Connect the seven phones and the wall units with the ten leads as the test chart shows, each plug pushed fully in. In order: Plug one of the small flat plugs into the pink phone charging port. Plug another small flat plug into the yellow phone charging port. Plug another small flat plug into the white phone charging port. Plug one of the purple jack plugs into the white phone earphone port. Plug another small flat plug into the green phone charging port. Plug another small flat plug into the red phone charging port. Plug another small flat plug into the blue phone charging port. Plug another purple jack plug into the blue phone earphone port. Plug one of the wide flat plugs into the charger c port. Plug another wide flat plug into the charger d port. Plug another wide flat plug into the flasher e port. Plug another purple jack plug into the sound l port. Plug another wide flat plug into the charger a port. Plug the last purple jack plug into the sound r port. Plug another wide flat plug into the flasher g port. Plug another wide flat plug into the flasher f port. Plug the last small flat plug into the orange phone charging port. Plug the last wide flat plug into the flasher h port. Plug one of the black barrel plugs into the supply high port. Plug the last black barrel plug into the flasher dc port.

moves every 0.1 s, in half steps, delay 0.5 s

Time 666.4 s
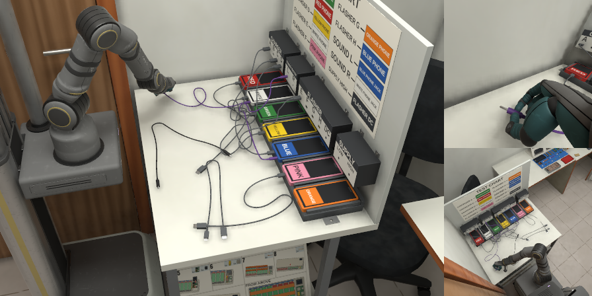C541 R446730596467585541578500562000t515530590i516546591m505537555e421629516

R559468475501544506500
R562470473501544506500
R562472473500544504500
R564474472500544504500
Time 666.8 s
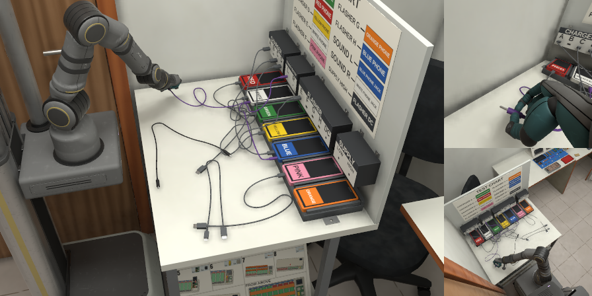C541 R452725594473584547589502546000t515530590i516546591m505537555e415626516

R564474472502542504500t501504499i501496499
R559478475502538506500i501496498
R553482475502534504500t501505498i501495498m500500499
R547486478502530504500t500503498i500497498
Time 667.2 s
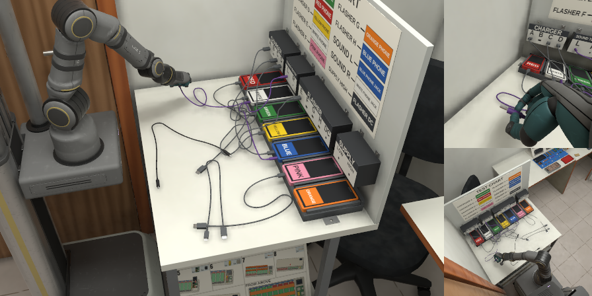C541 R463719590483583553597506521000t515530590i516546591m505537555e408623518

R549488477502530504500t500504498i500496498
R555490476502534504500t500503499i500497499
R559490475502536504500m500500501
R565486474503540501500i501497498
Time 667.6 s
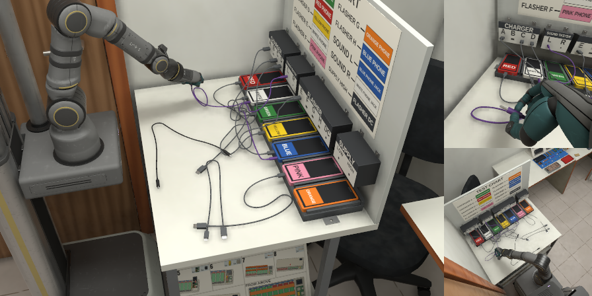C541 R475715585495582557599510494000t515530590i516546592m505537555e404623523

R571486472503542503500t501504498i501496497
R572486471503544503500i501497498
R572490471505544502500t500503499e495538585
R570492474504544500500e500546587
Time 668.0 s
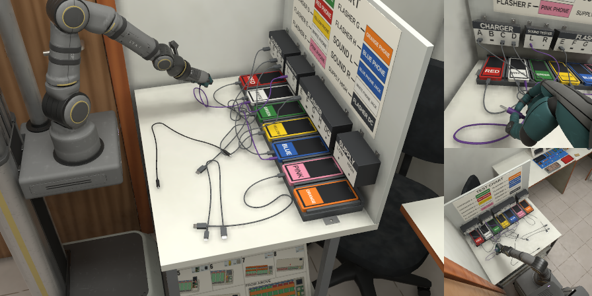C541 R482713582502581558597513478000t515530590i516546592m505537554e403623528

R570494476504544500500t500504498i500496498m500500499
R569494477505544502500t500505498
R568496475505544502500t501506497i501495497
R567496478505544502500i501494497m500501499
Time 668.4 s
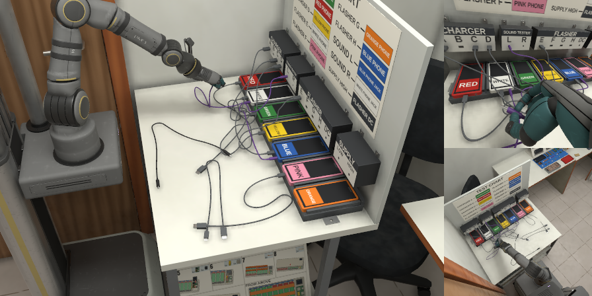C541 R494711577514580558588516456000t516530590i516546591m505537555e401627540

R567498480505544502500t501507497
R566498482504544500500
R565498483506544499500
R561500485506544499500
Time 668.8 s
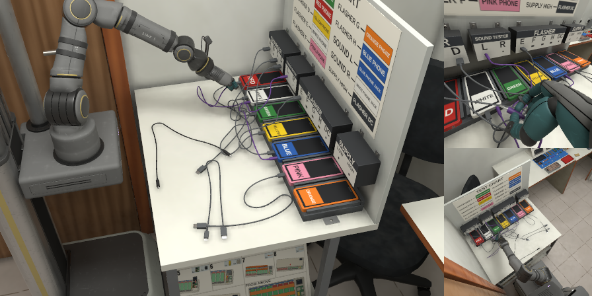C541 R508709572530579554571519433000t515530590i516546591m505537554e403638557

R560500487506544499500
R559500490506544499500
R562500493506540498500
R569500494504532498500
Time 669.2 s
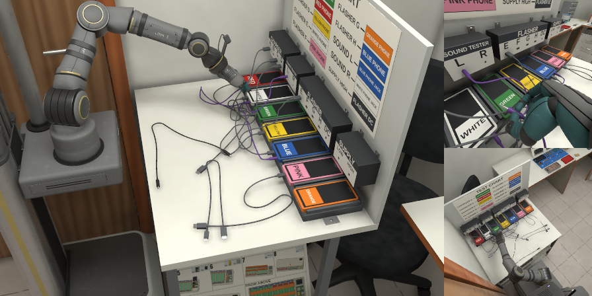C541 R520709569542578546551522417000t516530590i516546592m505538553e410650566

R570502496504522498500
R565502498
R546500502
R527498502
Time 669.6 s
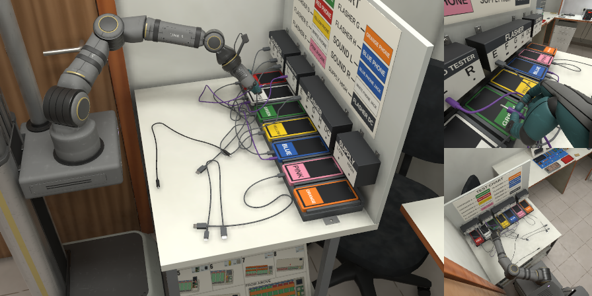C541 R531709567553576537527525407000t516530590i516546592m505538553e420662568

hold
Rt500505498i501495498
Rt499503499i500497499
Rm500499501
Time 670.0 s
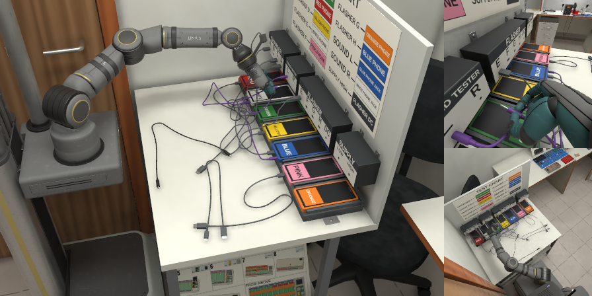C541 R541709566558575530515527405000t516530590i516546592m505538553e431669563

Ri501496498m500499502
hold
R499498498
hold
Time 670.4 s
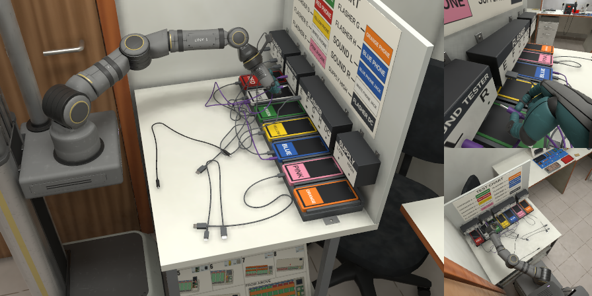C541 R545709567558575531515527405000t516530590i516546592m505538553e434670561

hold
R508500499500502500500
R517502499501502497500
R524502501500502496500
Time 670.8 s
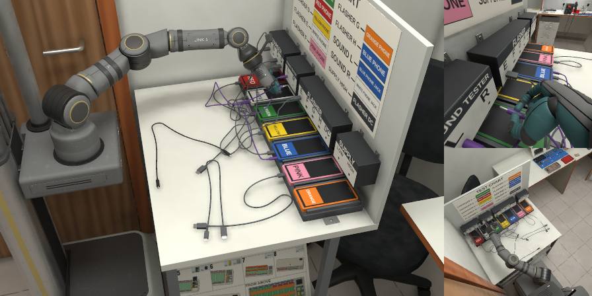C541 R545709567558575531516527405000t515530591i516546592m505537555e434670561

R525502502502502495500
R518502501
hold
hold
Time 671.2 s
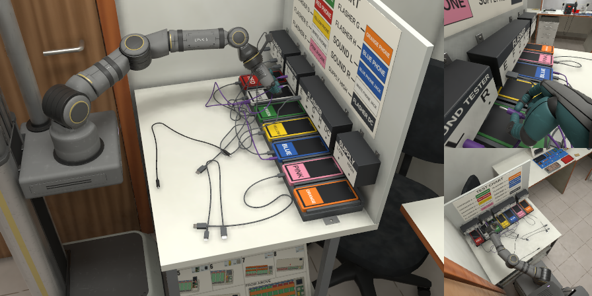C541 R546709567559575530515527405000t515530591i516546592m505537555e436671560

hold
Rt501504498
R500498500t502505497i501495497
R501500502501502497500t502506497m500500499
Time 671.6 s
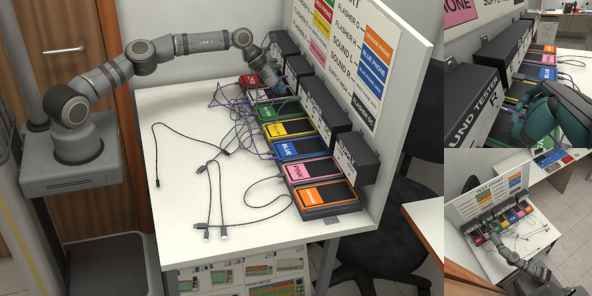C541 R549710567561573530515527405000t515530591i516546592m505537555e439673557

R501500502t501506497
R503500501m500501498
R504498500500502500500
R506498499
R506496499
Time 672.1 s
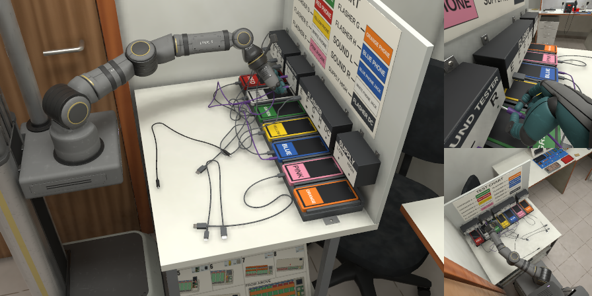C541 R549710567561573531515527405000t516530590i516546592m505537555e439673557

R506494498
R504492498
R503490497t501507497i500494497
R503492497t502508496i501492496
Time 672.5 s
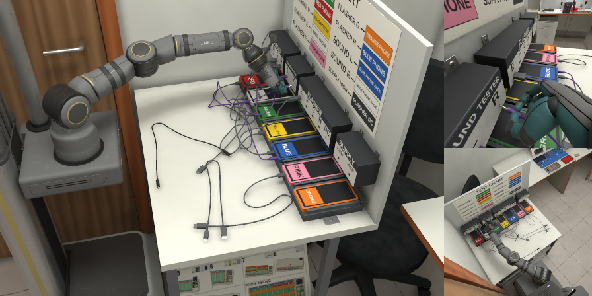C541 R550710568562573530514527405000t516530590i516546592m505538553e440674556

R503494497t502509495i502491495
Rt502510495i502490494
Rt502511494i501489493
Rt502512494i499488492
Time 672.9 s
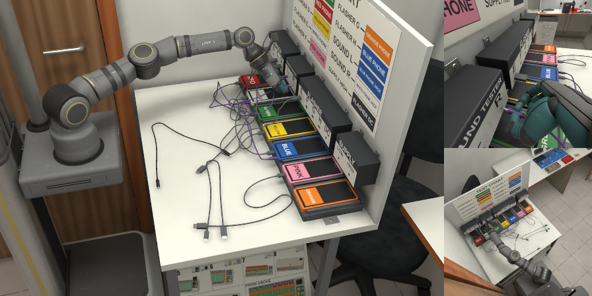C541 R550709568562573530514527405000t515530590i516546592m505538553e441675554

Rt503509495i501491494
Rt503507497i502493496
Rt503508496i501492495
Rt502509495i500491494
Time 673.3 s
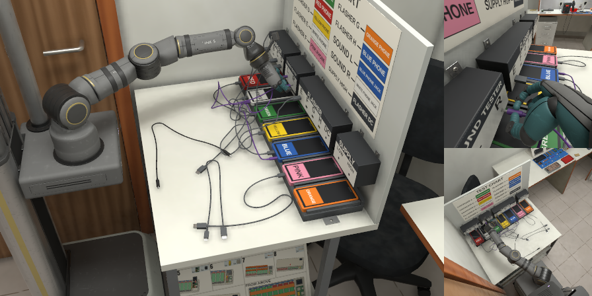C541 R551708567562573530514527405000t515530590i518546592m505538553e442675554

Rt503513493i502487492
Rt502511494i502490493
R504498498t502509495i502491494
R506500498501500497500t502511494i502490493
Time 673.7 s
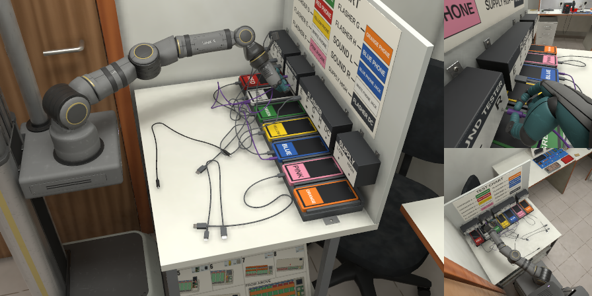C541 R551708568562573530514527405000t515530590i517546592m505538553e442675554

R508500499501502493500t503513493i501487491
R509500501502502490500t503515492i502486490
R511500500502502490500t504516491i503485489
R511502500503502492500t505518489i504483487
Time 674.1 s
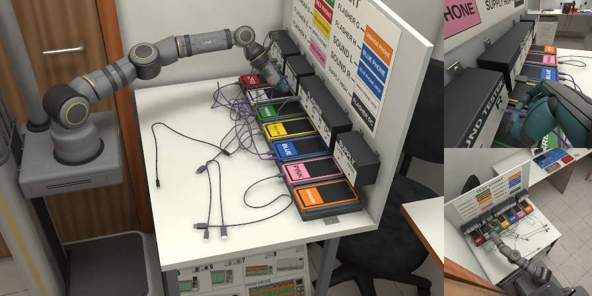C541 R551708568562573530514527405000t515530590i517546592m505538553e442675553

R511500500501502493500
R511500500502502495500
R513500501501502493500
R513500501502502490500
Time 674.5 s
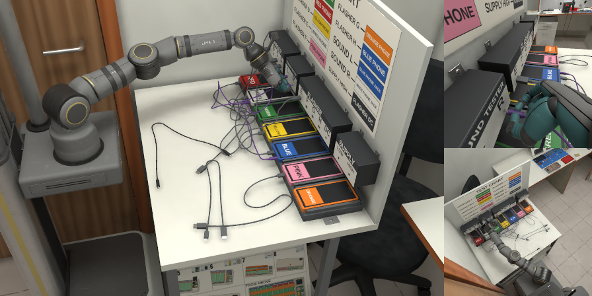C541 R552708568565569530514528405000t514530590i515546592m505538553e441675555

R513500501
hold
hold
hold
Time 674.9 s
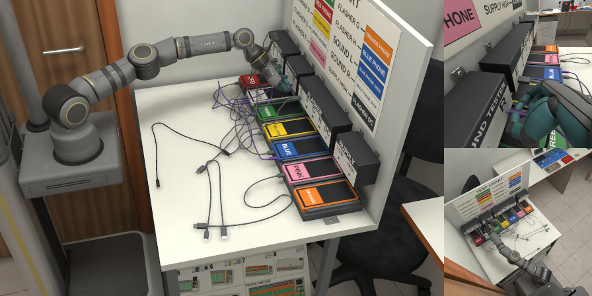C541 R553708568568567530514528405000t515530590i515546592m505538553e441676555

R502498499t504516491i504484489
Rt502508497i502492496
Rt500499500i500500501
R500498500i500501500
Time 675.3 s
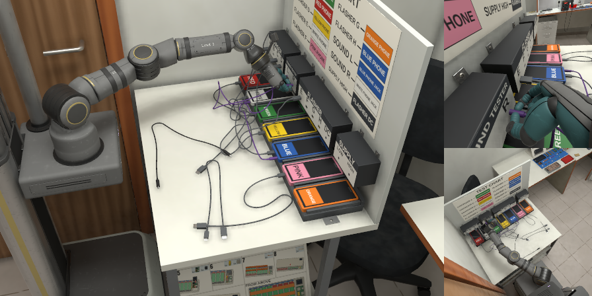C541 R554708568571564530514528405000t515530590i515546592m505538553e441676555

R495500498t500498500i499502500
R486502497t500497500i499503499
R476500495t500496500i499504499
R471500493t500495500i499507499m500499504
R477500492t500497500i499505500m500498506
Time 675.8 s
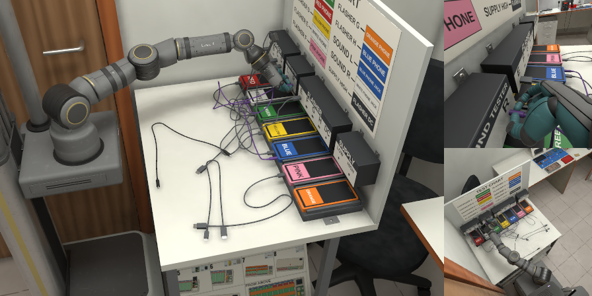C541 R554708568571564530514528405000t515530590i516547593m505538553e441676555

Rm500499506
Rm500500505
Rm500500504
hold
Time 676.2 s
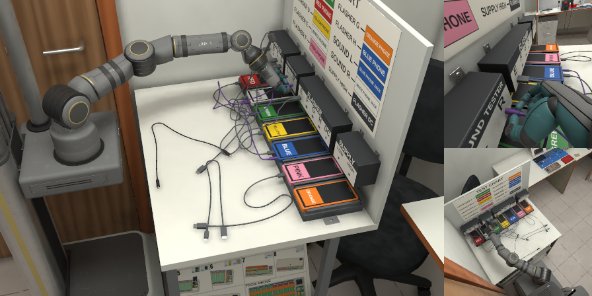C541 R551708568571564530514528405007t515525590i515552592m505538554e436674560

R499498498
R498488496m500500501
R494476496
R484462494
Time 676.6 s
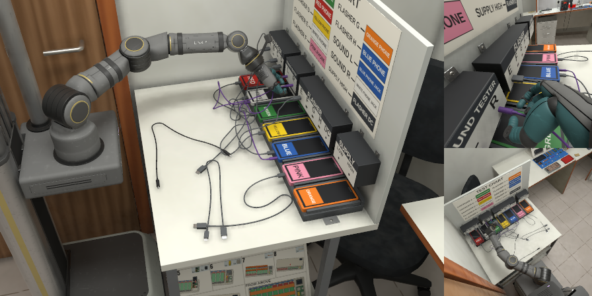C541 R549708568571564530514528405009t515524590i514555592m505536561e434673562

R473454492e470474517
R465464489496494511500
R458476483490488522500
R443488474484480533500
R425494467479476542500
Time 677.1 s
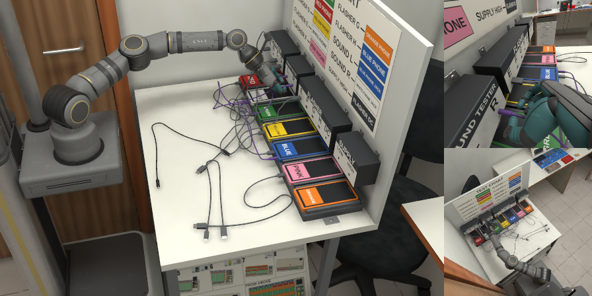C541 R549706567571564530514528405009t515524590i514555592m505536562e433672562

R405500460475472548500
R393506454471470549500
R385512449470470548500
R382518448468470547500
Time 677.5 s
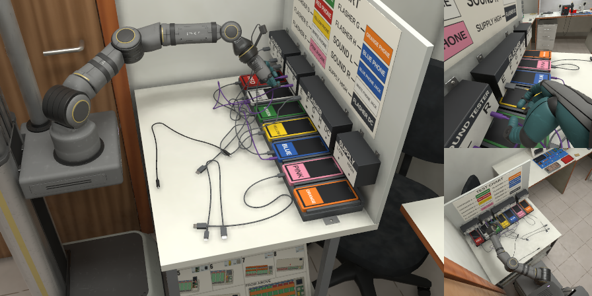C541 R541700565562572530517525405009t515524590i514555592m505536562e427665564

R380526449466470547500e436468508
R383534450465470545500
R390542452462470544500
R398550455462472543500
